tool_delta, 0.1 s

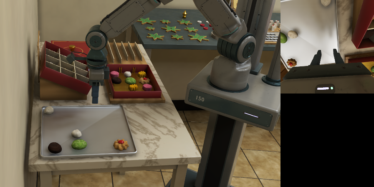R -94 691 1239, 0 100 0, -14 0 99, 40. Base. Camera 755, 5 47 88, 100 -10 0

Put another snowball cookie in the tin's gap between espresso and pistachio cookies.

R528453503500500500500 B500500500
